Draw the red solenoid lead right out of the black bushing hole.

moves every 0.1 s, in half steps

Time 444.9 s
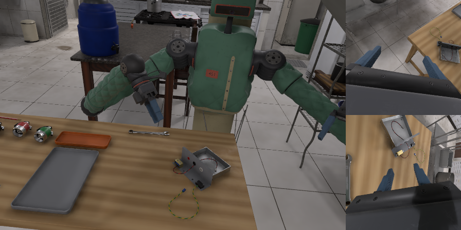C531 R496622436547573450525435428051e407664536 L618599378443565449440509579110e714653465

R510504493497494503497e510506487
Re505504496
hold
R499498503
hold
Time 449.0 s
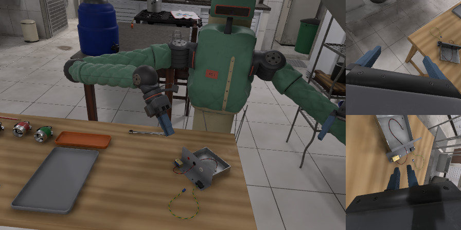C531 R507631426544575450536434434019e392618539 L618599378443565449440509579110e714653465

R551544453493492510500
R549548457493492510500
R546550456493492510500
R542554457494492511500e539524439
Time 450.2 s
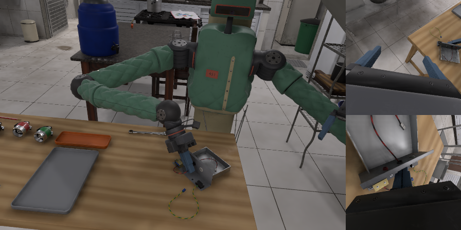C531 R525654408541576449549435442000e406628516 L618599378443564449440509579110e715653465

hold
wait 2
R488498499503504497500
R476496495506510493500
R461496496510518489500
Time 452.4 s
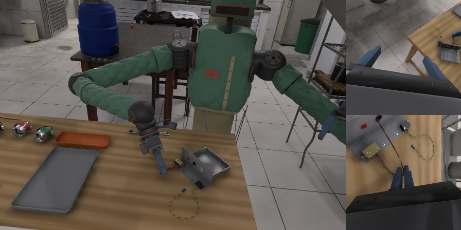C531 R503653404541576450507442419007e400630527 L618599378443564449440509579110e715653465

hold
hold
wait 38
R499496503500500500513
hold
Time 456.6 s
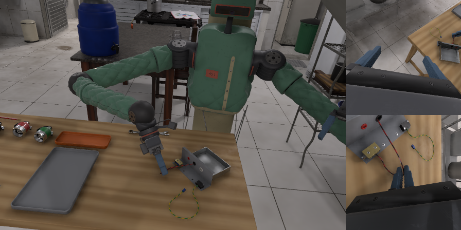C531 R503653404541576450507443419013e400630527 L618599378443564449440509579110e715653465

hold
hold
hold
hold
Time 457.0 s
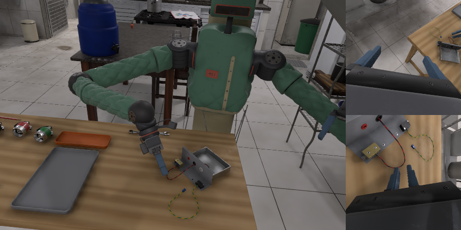C531 R503653404541576450507443418020e400630527 L618599378443564449440509579110e715653465

hold
hold
R498482514496494506500
R499466527491488510500
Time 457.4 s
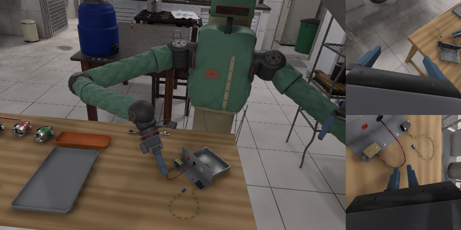C531 R502652405540577450510442419020e399629527 L618599378443565449440509579110e715653465

R515458533489482514500e496474500
R534464533488480516500e503480488
R552476527488480518500
R559490520488480518500
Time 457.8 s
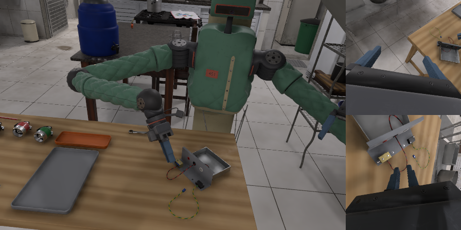C531 R509645411538577448528437427020e399625526 L618599379443564449440509579110e715653465

R562504507488480516500
R559514500488480516500
R542520492489484516500
R530520489491486510500
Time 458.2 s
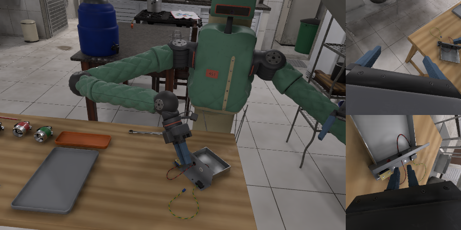C531 R521648411536577447546436438020e404626518 L618599378443565449440509579110e715653465

R517518488494490507500
R508514492496494506481
R503506497497496503500
hold
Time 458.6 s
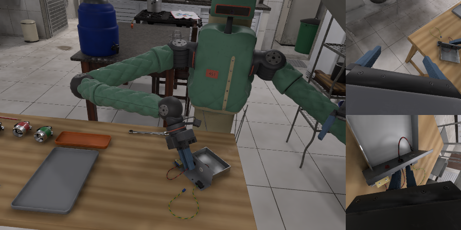C531 R524652409536577447552436443003e406627516 L618599378443564449440509579110e715653465

R501498502
hold
hold
hold
hold
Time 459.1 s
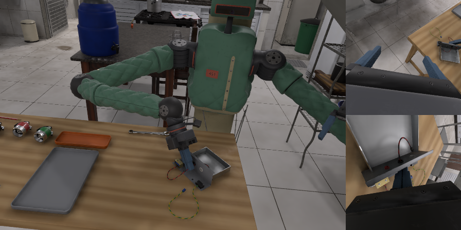C531 R524652409536576447552436443001e406627516 L618599378443564449440509579110e715653465

hold
R489492500
R479486496
R468480492
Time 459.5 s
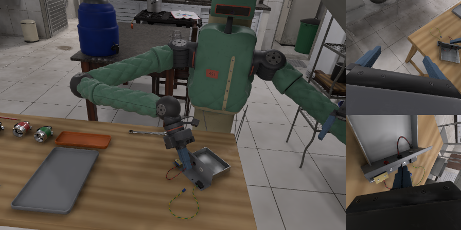C531 R521651408536576447552436443001e405626517 L618599378443564449440509579110e715653465

R460476489
R456474489e489488514
R456472489e491486510
R456472489e491488510
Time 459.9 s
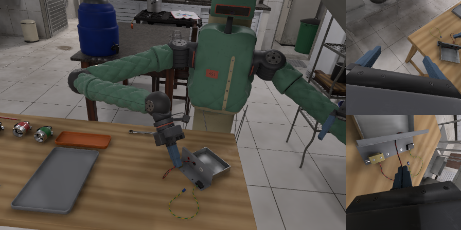C531 R512645405536576447552436443001e402623520 L618599378443564449440509579110e715653465

R458472490
R464474492
R471478493
R475486494
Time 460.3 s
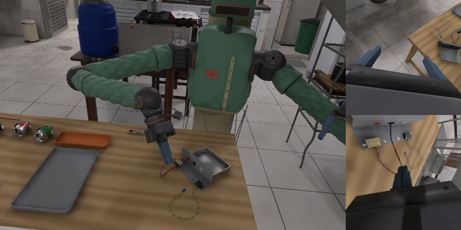C531 R505641403536576447552436443001e400620523 L618599378443564449440509579110e715653465

R478492495
R481504496
R482516495
R486524493
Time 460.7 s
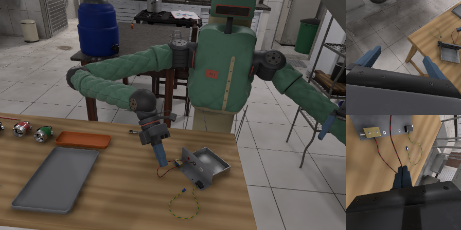C531 R501643401536576447552436443001e399621525 L618599378443564449440509579110e715653465

R489526494
R494516496
hold
hold
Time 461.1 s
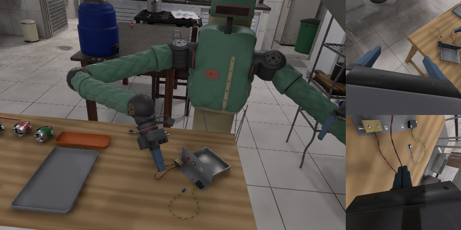C531 R500646400536576447552436443001e399623525 L618599378443564449440509579110e715653465

hold
R490498498
R478502495
R468510492
R465518489
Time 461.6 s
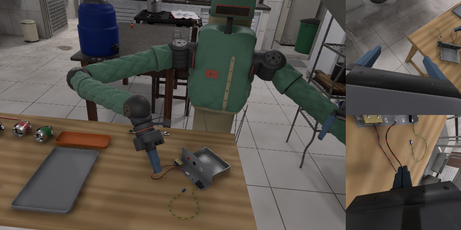C531 R496647399536576447552436443001e399623526 L618599378443564449440509579110e715653465

R470522491
R479522496
R489518500
R495514502499502498515
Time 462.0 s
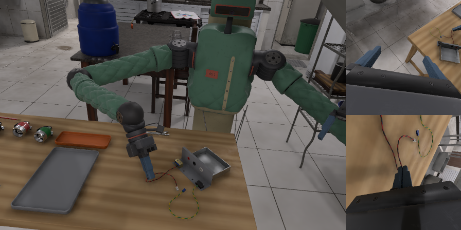C531 R491653397536576447552436443001e398626528 L618599378443565449440509579110e715653465

R499508503
R501502502500500500500
R501498502
hold
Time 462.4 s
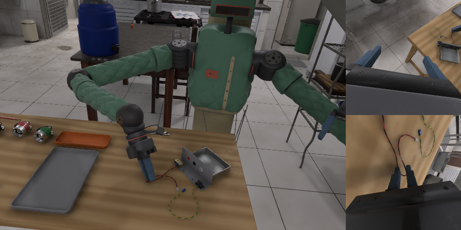C531 R491654397536576446551436443016e398626529 L618599378443565449440509579110e715653465

hold
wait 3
R495482509
R489464516500500500530e495484504
R486440524e492474508
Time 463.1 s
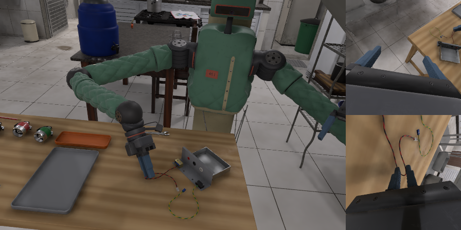C531 R490651398536576446551436443016e397624530 L618599378443565449440509579110e715653465

R484422529500500500540e489470514
R481414530500500500532
R480412529500500500525
R484414527
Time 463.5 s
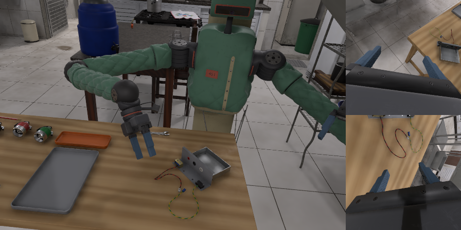C531 R486634404536576446551436443080e394617534 L618599379443564449440509579110e715653465

R484414527
R486428524
R490442517
R495468509
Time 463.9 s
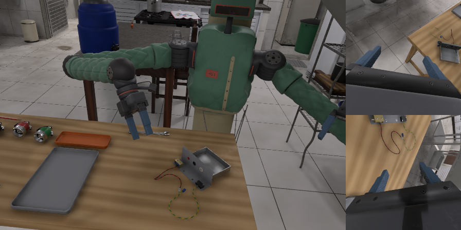C531 R483618409536576446551436443080e392611537 L618599379443564449440509579110e715653465

hold
hold
R499496503
hold
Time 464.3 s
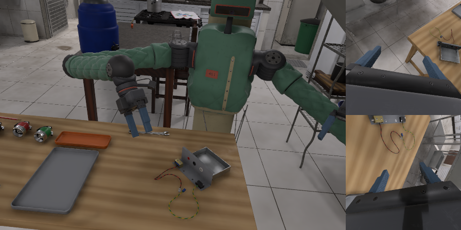C531 R483617409536576446551436443080e392611537 L618599378443565449440509579110e714653465

hold
hold
R501498502
hold
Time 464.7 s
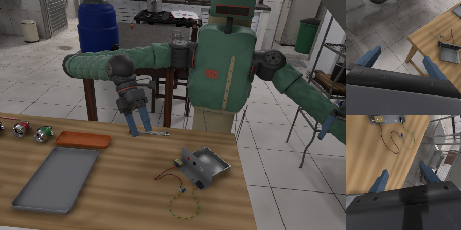C531 R483617409536576446551436443080e392611537 L618599378443565449440509579110e715653465

hold
hold
hold
hold
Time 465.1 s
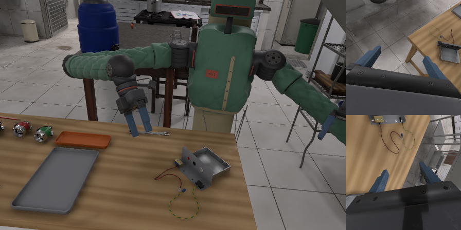C531 R483617409536576446551436443080e392611537 L618599378443565449440509579110e715653465

done
